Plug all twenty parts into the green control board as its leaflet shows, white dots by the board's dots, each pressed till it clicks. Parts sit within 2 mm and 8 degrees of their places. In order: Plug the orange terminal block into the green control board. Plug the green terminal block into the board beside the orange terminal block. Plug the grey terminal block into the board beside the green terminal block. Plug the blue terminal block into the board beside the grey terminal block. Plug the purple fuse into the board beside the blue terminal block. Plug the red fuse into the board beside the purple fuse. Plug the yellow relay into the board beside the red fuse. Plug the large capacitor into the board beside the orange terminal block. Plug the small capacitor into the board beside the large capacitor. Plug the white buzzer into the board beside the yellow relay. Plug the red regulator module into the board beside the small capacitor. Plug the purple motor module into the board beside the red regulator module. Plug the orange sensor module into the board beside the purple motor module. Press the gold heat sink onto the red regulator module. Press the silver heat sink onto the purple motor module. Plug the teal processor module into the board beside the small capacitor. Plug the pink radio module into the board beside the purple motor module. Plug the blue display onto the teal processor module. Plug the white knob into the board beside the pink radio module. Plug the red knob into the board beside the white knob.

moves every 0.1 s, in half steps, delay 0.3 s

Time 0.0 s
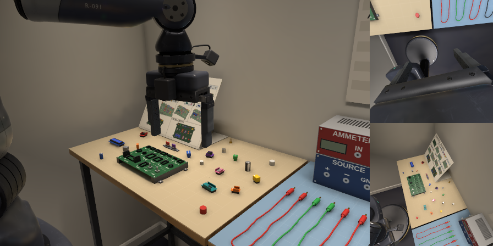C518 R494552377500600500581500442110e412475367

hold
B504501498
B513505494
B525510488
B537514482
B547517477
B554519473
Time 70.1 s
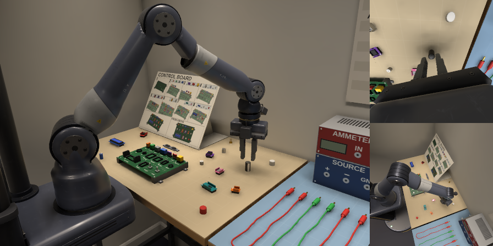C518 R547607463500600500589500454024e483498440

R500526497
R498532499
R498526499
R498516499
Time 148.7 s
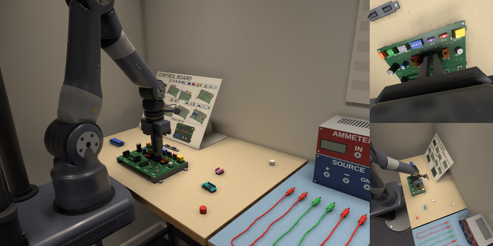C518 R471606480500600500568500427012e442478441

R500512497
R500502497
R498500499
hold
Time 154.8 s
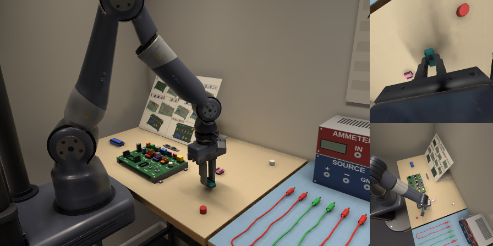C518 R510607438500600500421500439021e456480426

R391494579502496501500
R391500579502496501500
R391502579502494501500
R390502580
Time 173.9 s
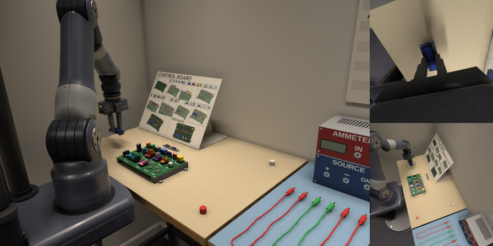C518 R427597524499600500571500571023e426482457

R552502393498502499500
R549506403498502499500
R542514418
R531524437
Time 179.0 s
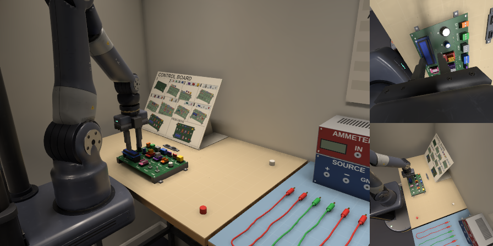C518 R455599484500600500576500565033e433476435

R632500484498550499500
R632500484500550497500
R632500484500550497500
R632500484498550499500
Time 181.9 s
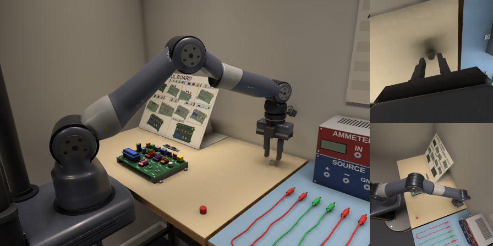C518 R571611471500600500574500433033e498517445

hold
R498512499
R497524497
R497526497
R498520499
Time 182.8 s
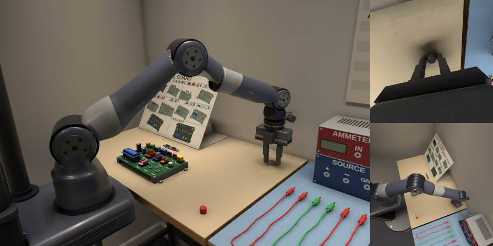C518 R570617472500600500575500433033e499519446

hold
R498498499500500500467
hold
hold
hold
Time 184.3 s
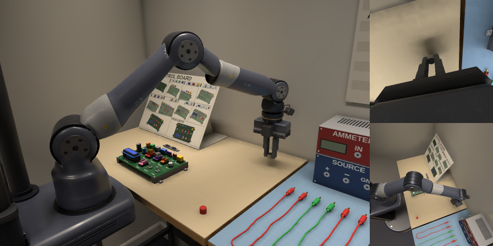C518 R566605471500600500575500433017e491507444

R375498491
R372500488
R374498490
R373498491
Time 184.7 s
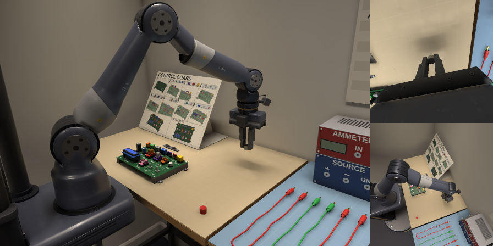C518 R541600470500600500574500433017e474491441

R373500491500502500500
R373500491
R377500489
R375500491
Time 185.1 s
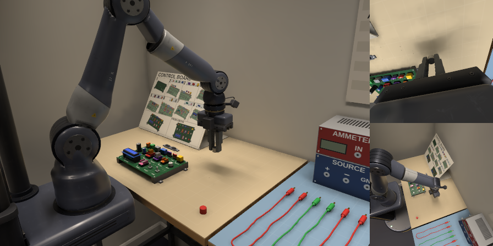C518 R514600468501600500574499433017e457482438

R380500492
R383502492
R401506491
R421512495
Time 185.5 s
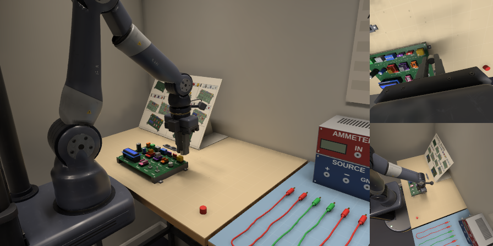C518 R487600466501600500574499433017e440476432

R449516497500500503500
R476520498
R493516499
hold
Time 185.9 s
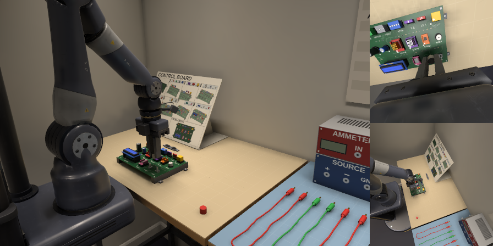C518 R467602464501600500574499433017e432475428

hold
hold
hold
R503500500
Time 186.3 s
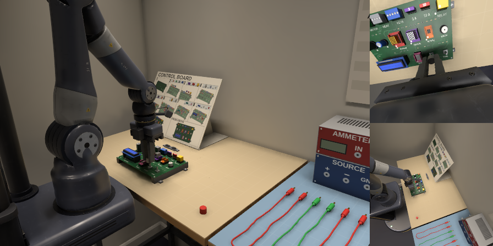C518 R465604464500600500574500433017e434475429

hold
R503502500
hold
hold
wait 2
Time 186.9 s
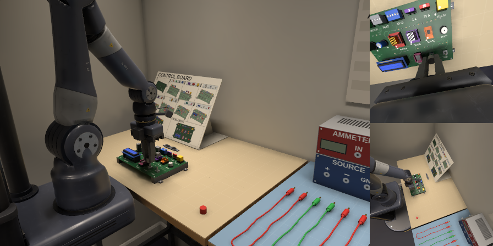C518 R466604464500600500574500433017e434475430

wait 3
R501502498
R501506498
R501508498
R500508500
R500506500
hold
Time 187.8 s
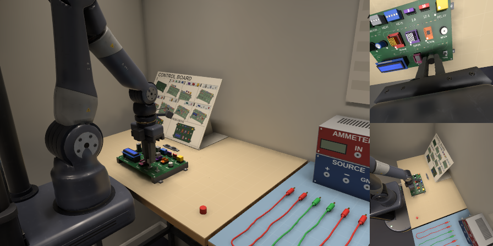C518 R466605464500600500574500433017e435475431

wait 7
R500498500
R500492500
hold
hold
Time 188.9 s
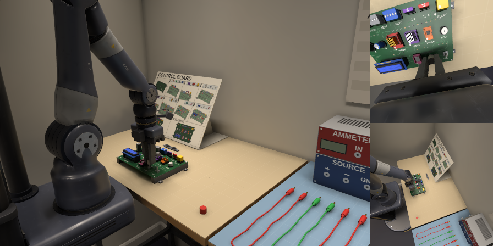C518 R466606464500600500574500433017e435475431

hold
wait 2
R501504498
R501506498
R500506500
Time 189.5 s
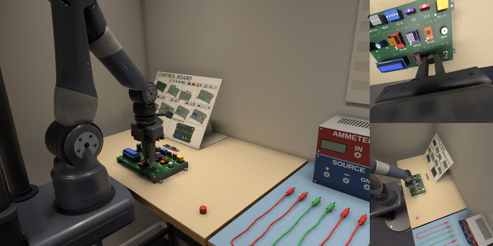C518 R466605464500600500574500433017e434475430

R500504500
R500506500
hold
hold
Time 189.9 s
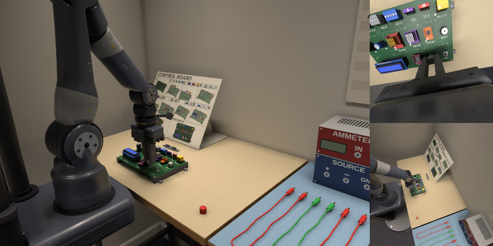C518 R466606464500600500574500433017e435475431

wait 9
R502506501
R503504500
R501504498
hold
R498504499
R499504502
R502502501
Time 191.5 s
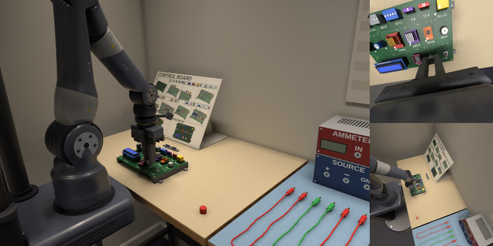C518 R466606464500600500574500433017e435475431

R503502500
hold
R503504500
R501506498
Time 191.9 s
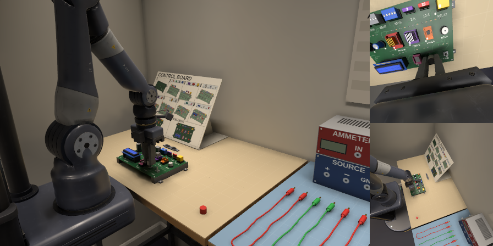C518 R466607464500600500574500433017e436475432

R501508498501500498500
R500506500
R500508500
hold
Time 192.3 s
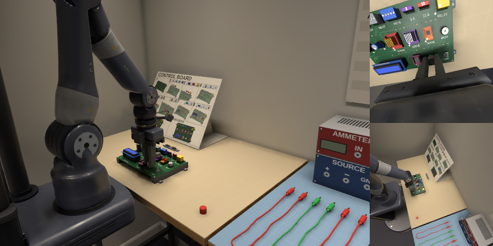C518 R466608464500600500574500433017e437476432

hold
hold
R501506498
hold
R500500500
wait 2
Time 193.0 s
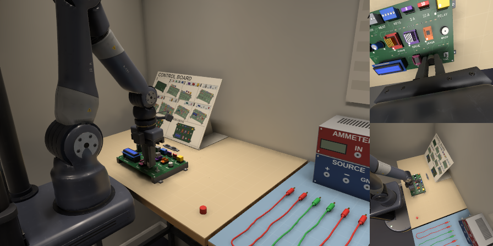C518 R465608464501600501574500433017e437476432

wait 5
R501504498
R501510498
R501514498
R501518498
R501520498
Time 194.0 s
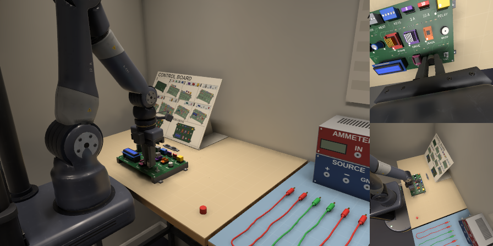C518 R465608464501600500574500433017e437476432

R502516501
R502510501
R500502500
hold
hold
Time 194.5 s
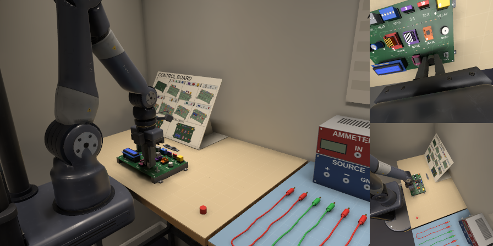C518 R465608464501600500574500433017e437476433

hold
hold
hold
R500500500
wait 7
R500500500500500500513
hold
hold
hold
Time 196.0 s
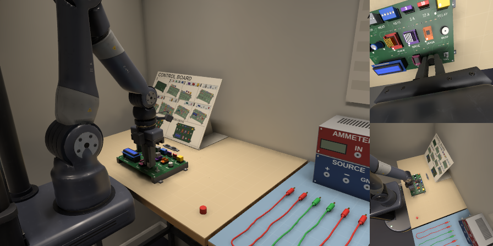C518 R465608464501600500574500433017e437476433

R501494498
R501476498
R508460491
R529460459500502500500
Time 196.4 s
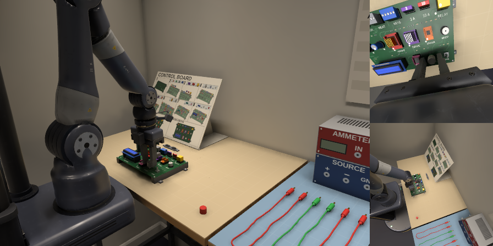C518 R465608464501600500574500433030e437476433

R554472425500506500500
R569486404500510500500
R573496399500512500500
R575500396497512500500
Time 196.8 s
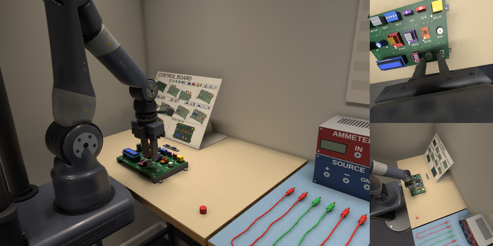C518 R470600459501600501573500432030e430474424

R576500394497514500500
R575500393497514500500
R574502395498512499500
R570512402498512499500
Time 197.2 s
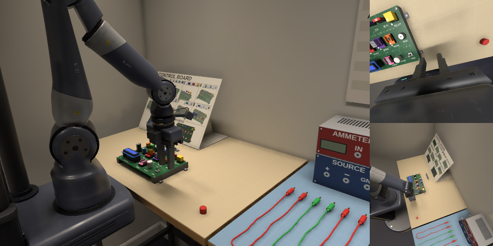C518 R485599437500600501567501426030e435475422

R562524411497510500500
R545540436497506500500
R529548462498504499500
R514542483
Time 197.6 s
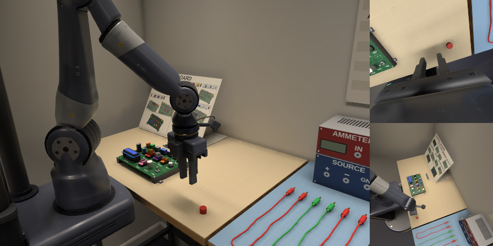C518 R501601416500600501560501420030e449477418

R505528494
hold
hold
hold
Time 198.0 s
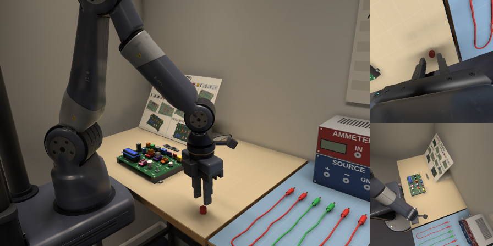C518 R506609409500600501558501418030e459481415

hold
hold
R500514500
R500526500
R500528500
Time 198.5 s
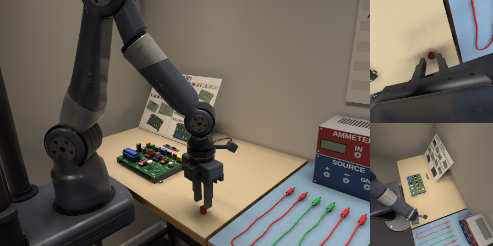C518 R506610409500600500558500418030e459481415

R500522500
R499514502
R500504500
hold
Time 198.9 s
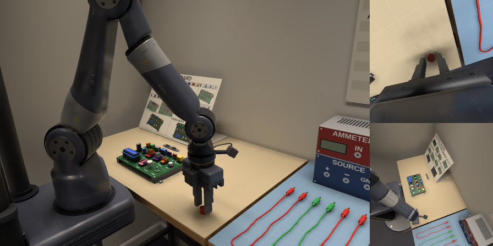C518 R506615409500600500558500418030e464483414

hold
hold
R500500500500500500470
hold
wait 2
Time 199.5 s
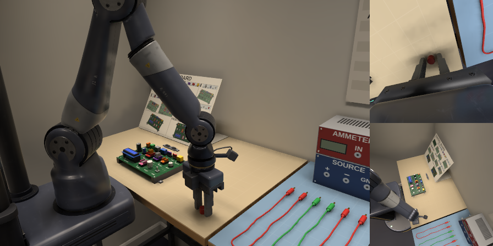C518 R506616409500600500558500418030e465483414

hold
hold
R499490502
R499472502
R489448514
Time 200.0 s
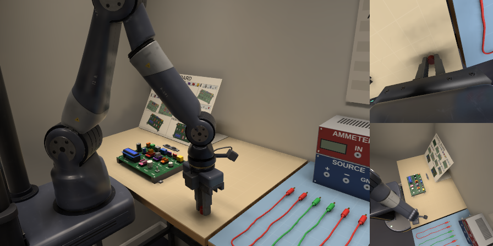C518 R506616409500600500558500418018e465483414

R474426535
R455428564499498502500
R436456590499496502500
R425482607502496501500
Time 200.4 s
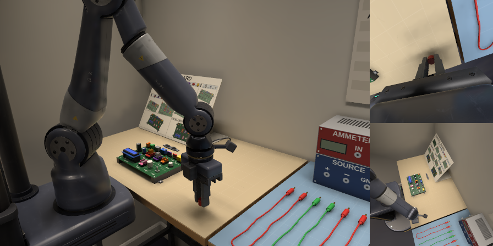C518 R504606412500600500558500418018e454479417

R421496611502496501500
R424500608502496501500
R425502607502496501500
R433506598503496503500
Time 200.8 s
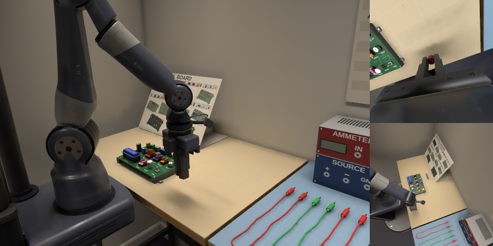C518 R489600433500600499560499420018e437475422

R445512579
R462518552
R481522526
R495520509
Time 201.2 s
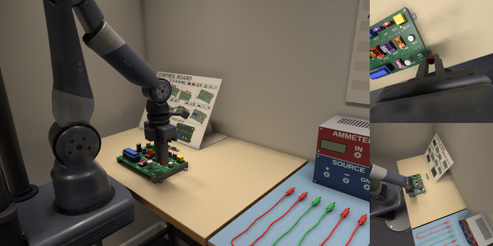C518 R475601454500600499562499422018e433474425

hold
hold
hold
hold
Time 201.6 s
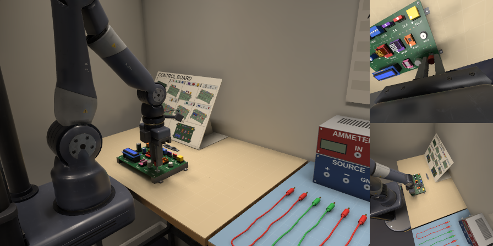C518 R472604457499600500562500421018e436475428

R500500500
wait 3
R500502500
R500504500
R500506500
R500506500
R500508500
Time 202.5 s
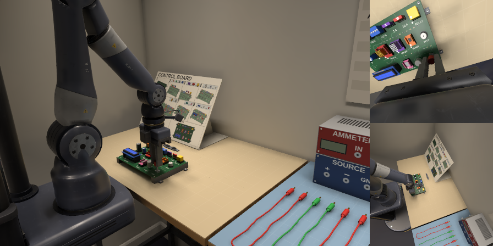C518 R472605457499600500562500421018e436475429

R500506497
R501506498
R500506500
hold
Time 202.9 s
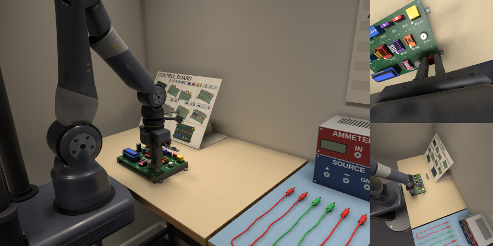C518 R472606457499600500562500421018e437475429

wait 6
R500498500
R500492500
R500492500
R503496500501500498500
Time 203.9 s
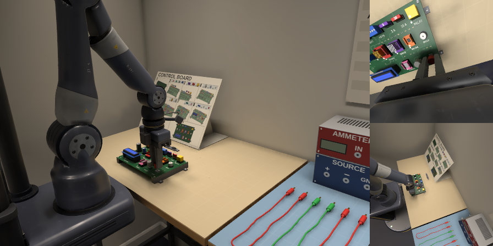C518 R472606457499600500562500421018e437475429

hold
hold
R498502499
R498504499
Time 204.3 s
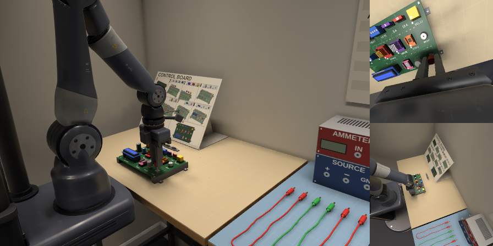C518 R472605457500600500562500421018e436475428

R500506500
R501506498
R501504498
R500506500
R502506501
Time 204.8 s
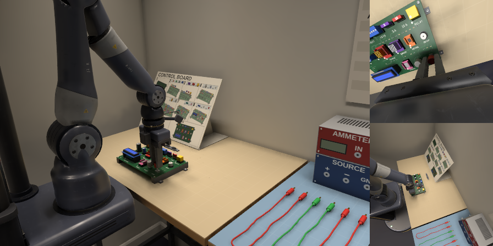C518 R472606457500600500562500421018e437475429

hold
hold
hold
R502506501
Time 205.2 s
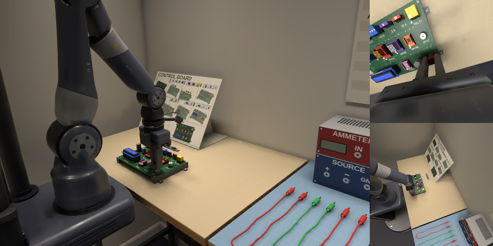C518 R472607457500600500562500421018e438476430

R502512501
R502516501
R502516501
R502518501
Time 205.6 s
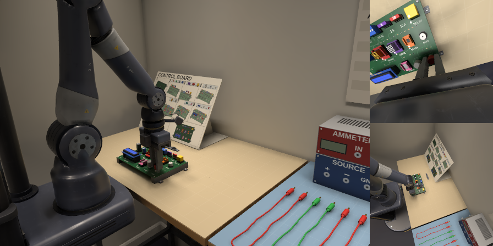C518 R472608457500600500562500422018e439476431

R502516501
R502510501
R502502501
R502502501500500500500
hold
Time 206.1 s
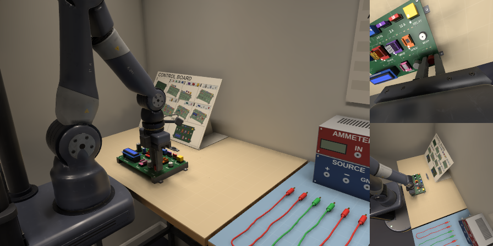C518 R472608457500600500562500422018e439476431

hold
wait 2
R500500500
hold
hold
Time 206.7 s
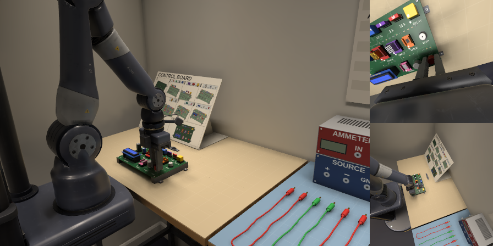C518 R472608457500600500562500422018e439476431

hold
R500500500500500500516
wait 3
R501492498
R501476498
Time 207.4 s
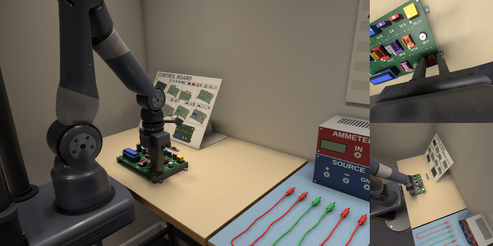C518 R472608457500600500562500422034e439476431

R502452501
R502418501
R498398499
R498402499
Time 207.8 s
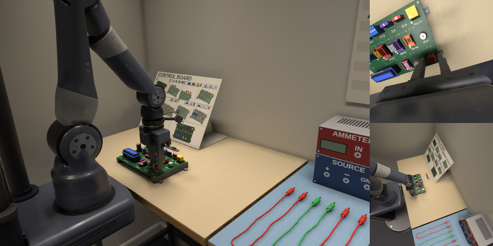C518 R472603457500600500562500422034e434475427

R498424499
R501448498
R501472498
R500490500
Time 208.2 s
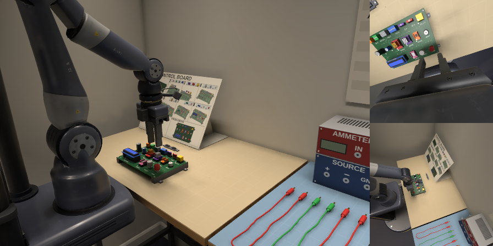C518 R472583457501600500562500422034e418474414

hold
hold
hold
hold
